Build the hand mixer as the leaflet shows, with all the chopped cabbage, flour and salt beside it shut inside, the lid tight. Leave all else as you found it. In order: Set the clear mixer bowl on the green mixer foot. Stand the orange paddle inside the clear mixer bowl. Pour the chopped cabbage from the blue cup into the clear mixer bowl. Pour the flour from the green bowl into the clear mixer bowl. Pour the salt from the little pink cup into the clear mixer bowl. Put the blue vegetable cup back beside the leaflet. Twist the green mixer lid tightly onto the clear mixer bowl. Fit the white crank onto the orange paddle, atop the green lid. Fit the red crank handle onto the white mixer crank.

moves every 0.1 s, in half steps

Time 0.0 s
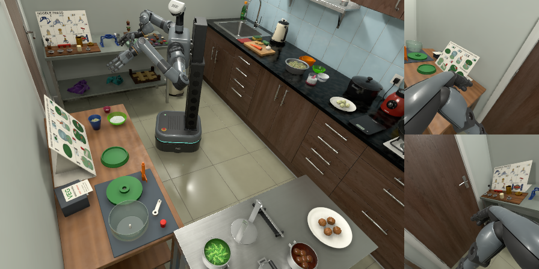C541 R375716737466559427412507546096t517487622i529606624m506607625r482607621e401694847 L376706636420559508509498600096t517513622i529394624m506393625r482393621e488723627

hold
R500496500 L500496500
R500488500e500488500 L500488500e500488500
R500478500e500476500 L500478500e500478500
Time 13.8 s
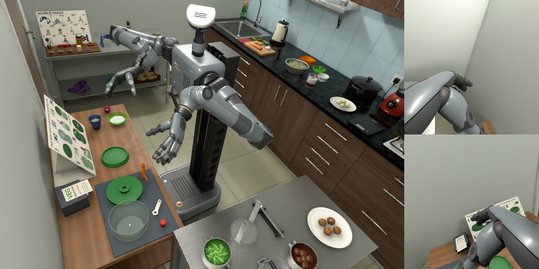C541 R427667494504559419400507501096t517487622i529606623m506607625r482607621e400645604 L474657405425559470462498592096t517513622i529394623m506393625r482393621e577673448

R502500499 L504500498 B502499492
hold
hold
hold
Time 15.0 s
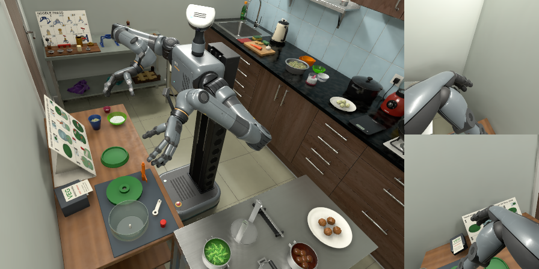C541 R423669497503560420400506501096t517487622i529606623m506607625r482607621e401645609 L471661403425561474465498594096t517510623i529397624m506396625r482396621e576674448

R451536549510494502500 L477576466501514487500t500487501i499514501m500512500r501512500
R443544556510494504500 L475588461502514484500t500487500i499512500m500512500r501512500
R440546560512494504500 L474592459502516484500t500488500i499511500m500512500r501512500
R439548560512492504500 L475594456502516484500t500488500i499511500m500512500r501512500
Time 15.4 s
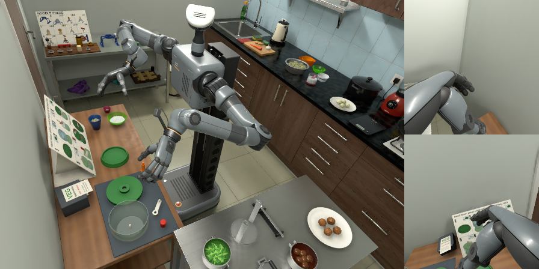C541 R412678509505566425400504497096t517487622i529606623m506607625r482607621e408645629 L465680396430570482476500597065t517494624i527413625m506412625r484412621e576674448

R439548560512492504500 L474596454501516482500t500487500i499511500m500512500r501512500
R439548562514492503500 L472596455501516482500t500489500i499512500m500512500r501512500
R439548562514494503500 L472594455502516484500t500490500i499507500m500511500r501510500e469500478
R439548560512494504500 L473594457502516484500t500497500i499506500m500505500r500505500e463512479
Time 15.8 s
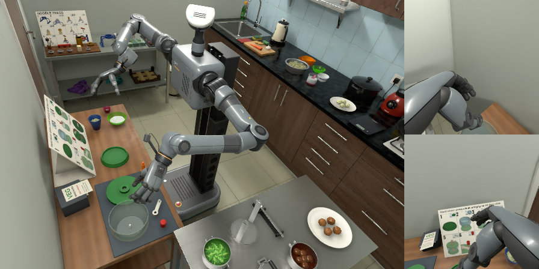C541 R399689523508574433400503492096t517487622i529606623m506607625r482607621e419641645 L460702386439579492488501599037t517481624i526427625m506427625r485427621e571672444

R439548560512492504500 L473594457501516482500t500498500m500503500r500503500e458516478
R439548560513492505500 L472594455501514482500t500501500i500502500e452524479
R439548560513494505500 L472594455502514484500t500491498i500506499m500504499e447534481
R439550560514494503500 L473592457502516484500t500498500i500501500m500501500e444540486
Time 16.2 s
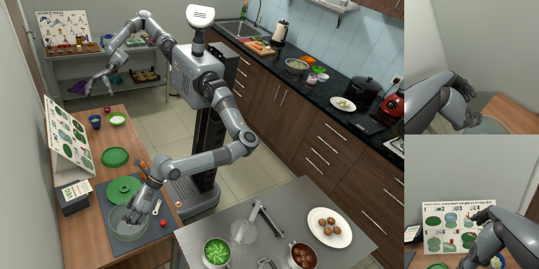C541 R386699536509580440401500486096t517487622i529606623m506607625r482607621e427638651 L455723377449586500500500600031t517478623i526431625m506430624r485429621e561678440

R441550562514494503500 L475584461500514485500t500492499i500504499m500502500e446540490
R444546558512494504500 L479566470500510489500t500502500i500497500m500499500
R450540551510494502500 L485544480500508494500t500502500m500499500
R463530541508494503500 L494522490500504496500
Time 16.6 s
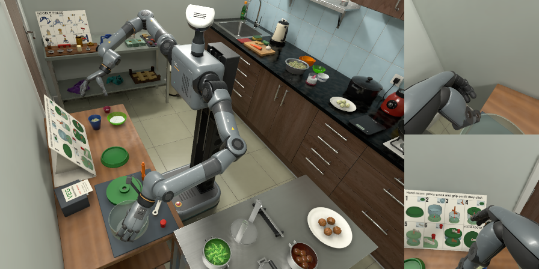C541 R374710549510585448402500481096t517487622i529606623m506607625r482607621e429638653 L450738371457590505509499600028t517475623i526431624m506431624r485430621e551685438

R475522528505496502500
R487512514
R497502503503500501500
hold
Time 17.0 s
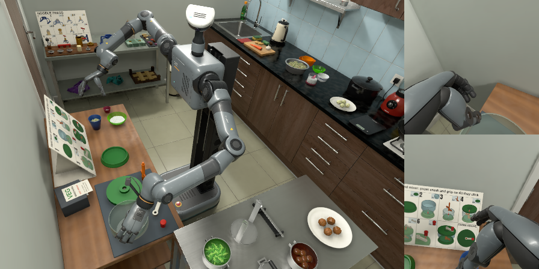C541 R370713553510587451402500480096t517487622i529606623m506607625r482607621e429639653 L450739371458591505510499600030t517476623i526430624m506430624r485430621e550685438

R500498500500500500500
R500500500
hold
L500502500
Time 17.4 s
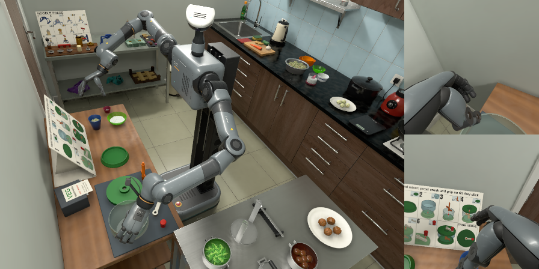C541 R370713552510587451402500480096t517487622i529606623m506607625r482607621e429639653 L450739371458591505510499600030t517476623i526430624m506430624r485430621e550685438

L498514501
L496528502
L496536502
L496540500498500501500
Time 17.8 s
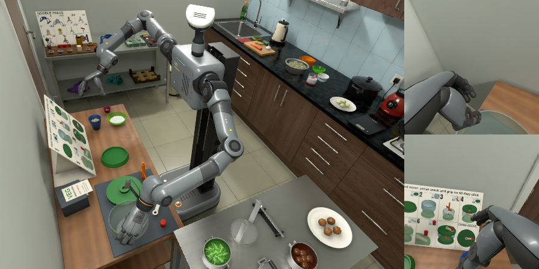C541 R370713552510587451402500480096t517487622i529606623m506607625r482607621e429639653 L450744371458591505510499600030t517476623i526430624m506430624r485430621e548687438

L494538500
L493534503
L496528500
L494526500
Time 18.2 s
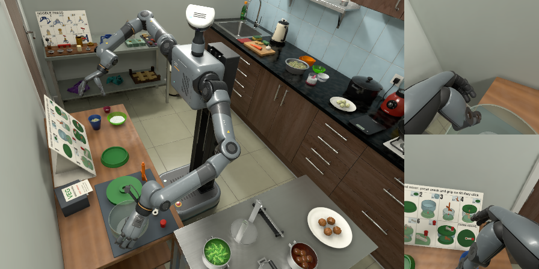C541 R370713552510587451402500480096t517487622i529606623m506607625r482607621e429639653 L448752371458591504510500600030t517476623i526430624m506430624r485430621e546690439

L496524500
L496522502
L496514502
hold
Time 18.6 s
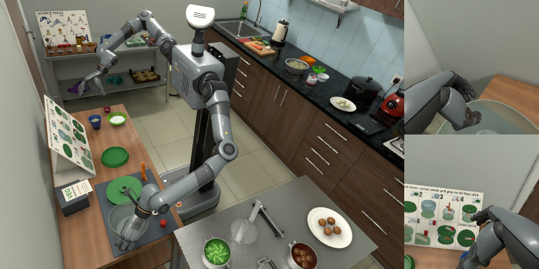C541 R370713552510587451402500480096t517487622i529606623m506607625r482607621e429639653 L447756371458591504510500600030t517476623i526430624m506430624r485430621e544692440

hold
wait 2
Lt500498500i500502500m500502500r500503500
Lt500496500i500504500m500505500r500505500
Li500504500r500505500
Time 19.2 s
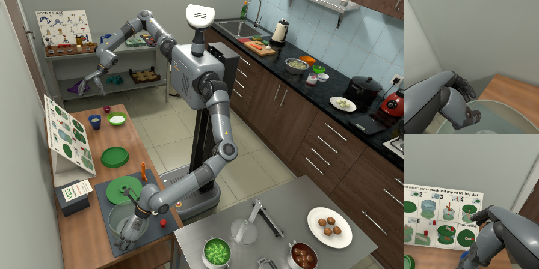C541 R370713552510587451402500480096t517487622i529606623m506607625r482607621e429639653 L447756371458591504510500600024t517474623i525432624m506433624r486433621e544692440

Lt500497500i500504500m500505500r500505500
Lt500497500i500504500m500505500r500505500
Li500504500m500505500r500505500
Lt500497500i500504500m500505500r500505500
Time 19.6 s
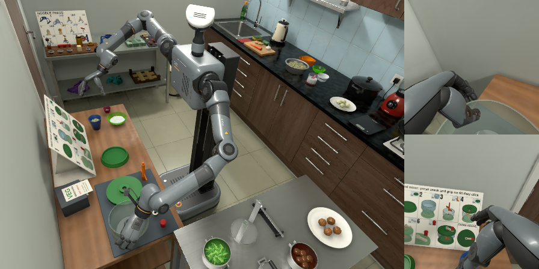C541 R370713552510587451402500480096t517487622i529606623m506607625r482607621e429639653 L447756371458591504510500600016t517471623i525437625m506439624r486439621e544692440

Lt500497500i500504500m500505500r500505500
Lt500497500i500505500m500505500r500505500
Lt500501500i500505500m500505500r500506500
Li500505500m500505500r501506500
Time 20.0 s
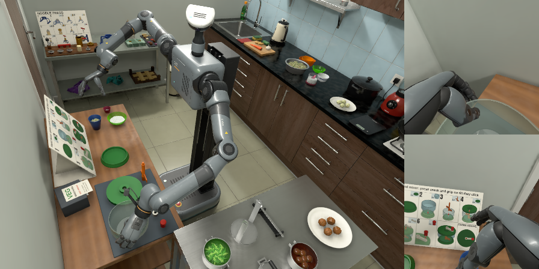C541 R370713552510587451402500480096t517487622i529606623m506607625r482607621e429639653 L447756371458591504510500600009t517469623i524443625m506445625r487446621e544692440

Li500505500m500504500
Li500505500m500503500
Lt500493499i500503499m500501499
Lt502477493i499511495m500506497
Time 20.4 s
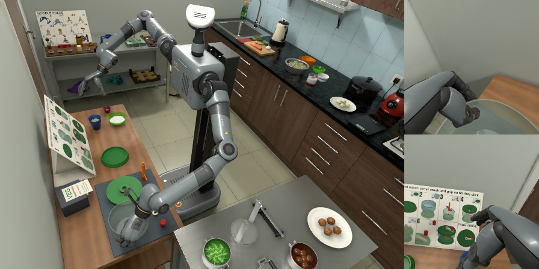C541 R370713552510587451402500480096t517487622i529606623m506607625r482607621e429639653 L447756371458591504510500600002t517468623i524448624m506449624r487449621e544692440

Lt500496500i500501500m500501500
Lt501489497i500506498m500505498r500504500
Lt504471486i499517491m500511494
Lt508456472i498526484m500516490
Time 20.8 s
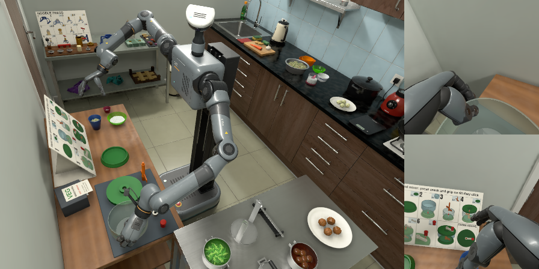C541 R370713552510587451402500480096t517487622i529606623m506607625r482607621e429639653 L447756371458591504510500600000t516463622i524451623m506449624r487451622e544692440

Lr501509495
Lt509456472i498527484m500517490
Lt509457472
Li498528483r500506497
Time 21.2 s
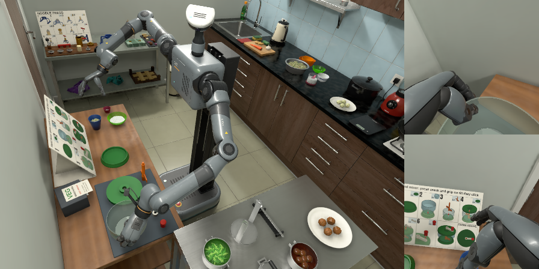C541 R370713552510587451402500480096t517487622i529606623m506607625r482607621e429639653 L447756371458591504510500600000t516463622i524451624m506451624r487454620e544692440

Lr500505498
hold
L500496500
L500482500
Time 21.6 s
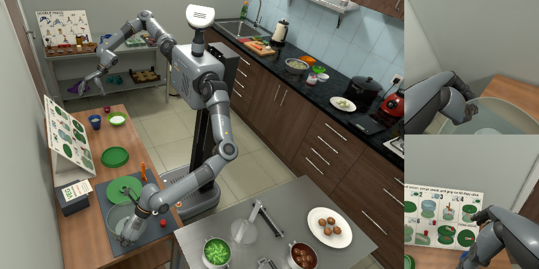C541 R370713552510587451402500480096t517487622i529606623m506607625r482607621e429639653 L447756371458591504510500600000t516463622i524451624m506451624r487454621e544692440

L498462501
L491440510500502500500e511484495
L480430524502506499500
L460434545502512499500
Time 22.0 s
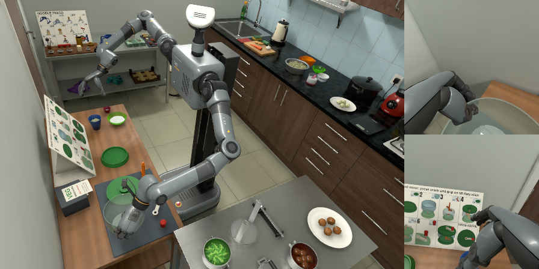C541 R370713552510587451402500480096t517487622i529606623m506607625r482607621e429638653 L444743375458591505513500599000t516463622i524452624m506451624r488454621e546689439

L442448563500518500500
L434456571500522500500
L433460574502522499500e477502497
L435464577502520499500e473508498
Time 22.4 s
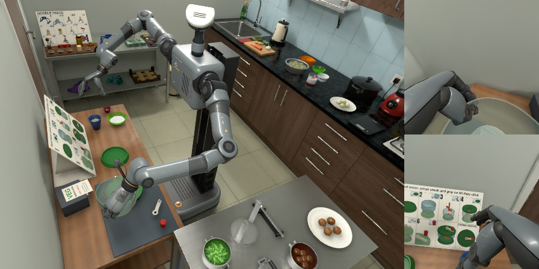C541 R370713552510587451402500480096t517487622i529606623m506607625r482607621e429638653 L430734391460591511528500596000t516463622i524452624m506451624r488454621e542687437

L436470581503520501500
L440478584501522502500
L441480586500522500500
L444488589502520499500
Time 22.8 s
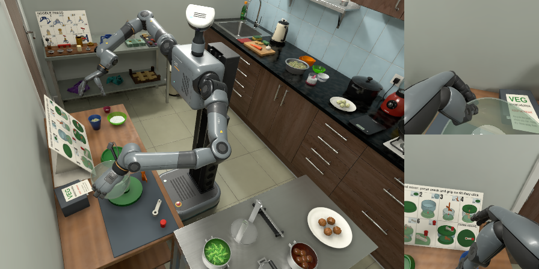C541 R370713552510587451402500480096t517487622i529606623m506607625r482607621e429638653 L417729410462591518543501590000t516463622i524452624m506451624r488454621e536688437

L447492590502520499500e464518507
L450498593502520499500
L451500594503520501500t510456471r500504498
L455506595501522502500
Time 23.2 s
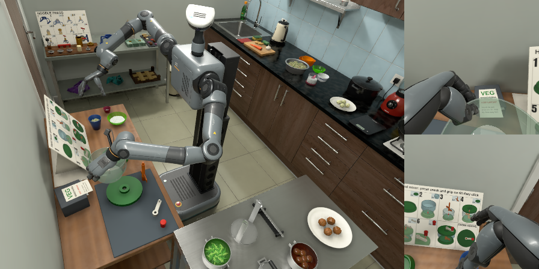C541 R370713552510587451402500480096t517487622i529606623m506607625r482607621e429638653 L406729431465591524556500583000t516463622i524451624m506451624r488454621e528692438

L458510596500522500500e464520513
L461512599502520499500e461524516
L465514597502520499500e464522517
L468518598500520500500
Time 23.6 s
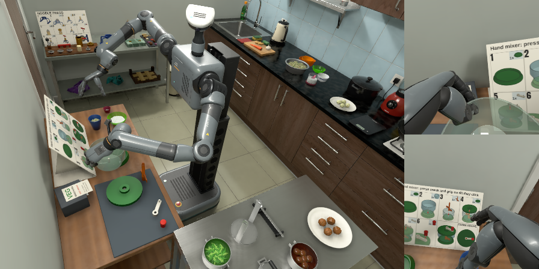C541 R370713552510587451402500480096t517487622i529606623m506607625r482607621e429638653 L398732452469591529568500573000t516463622i524452624m506451624r488454621e519697442

L472520599500520500500
L474520602503520501500
L477522601503520501500e465522525
L479524595502520499500e468522527
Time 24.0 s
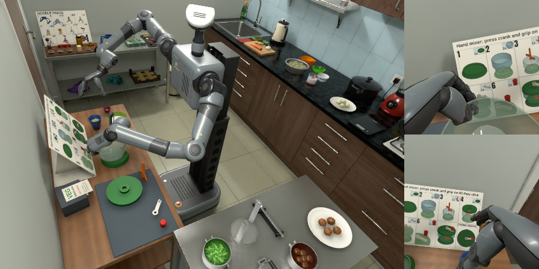C541 R370713552510587451402500480096t517487622i529606623m506607625r482607621e429638653 L393738475474590534579500562000t516463622i524452624m506451624r488454621e512701446

L483526583500518500500e471518523
L489532552500510500500e482514519
L497534523502504499500e495512513
L500522506
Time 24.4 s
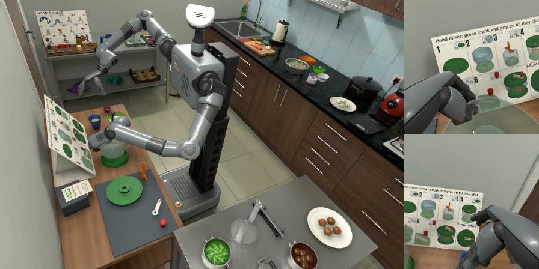C541 R370713553510587451402500480096t517487622i529606623m506607625r482607621e429638653 L391744485476590535583500556000t516463622i524452624m506451624r488454621e508704451

hold
hold
hold
L501508497503500497500
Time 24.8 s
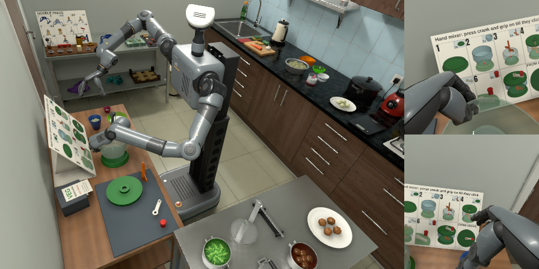C541 R370713552510587451402500480096t517487622i529606623m506607625r482607621e429638653 L391745485476590536583500556000t516463622i524452624m506451624r488454621e508704451

L501516493505500496500
L502520490507500495500t510456471i498528482m500516490r500503499
L503520492507500495500
L502518495505500496500
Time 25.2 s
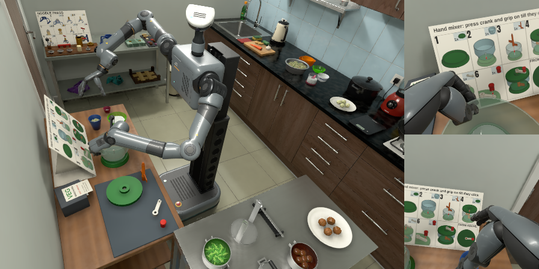C541 R370713552510587451402500480096t517487622i529606623m506607625r482607621e429638653 L392750483479589539583495556000t517463622i524452624m506451624r488454621e508705451

L501516497506500498500
L501516497
L502516499
L502514499
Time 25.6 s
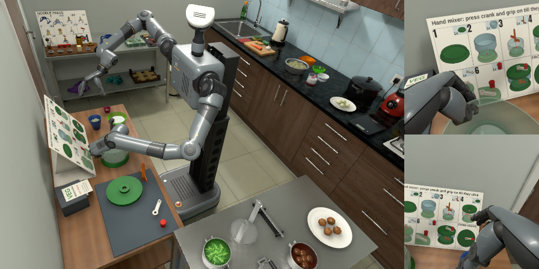C541 R370713552510587451402500480096t517487622i529606623m506607625r482607621e429638653 L392753483480589541583493556000t517463622i524452624m506451624r488454621e508705452

L500512500
L500506500
hold
hold
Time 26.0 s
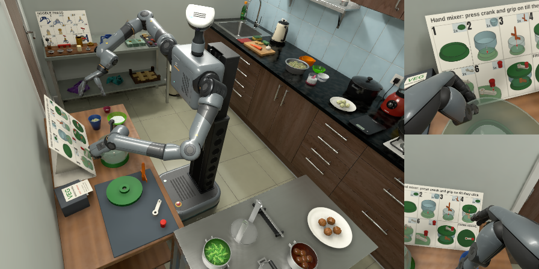C541 R370713552510587451402500480096t517487622i529606623m506607625r482607621e429638653 L392755483480589541583493556000t517463622i524452624m506451624r488454621e508706452

L500500500t505475489i499515492m500509495r500501499
Lt499500500i500501500m500501500r500501500
Lt500501500i500499500m500499500r500499500
Lt500501500i500498500m500498500r500498500
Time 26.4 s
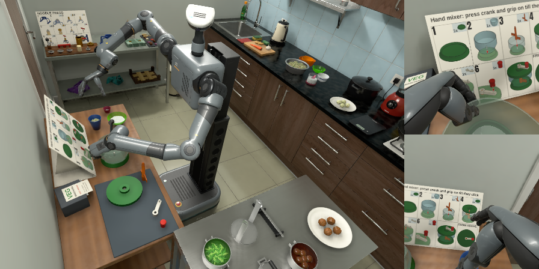C541 R370713552510587451402500480096t517487622i529606623m506607625r482607621e429638653 L392755483480589541583493556000t516467623i524450624m506450624r487454621e508706452

L503500501t500500499i500498499m500498499r500497500
Lt500501500i500497500m500497500r500496500
Lt500507500i501488500m500487500r499491500
Lt500509501i501484501m500486501r499487500
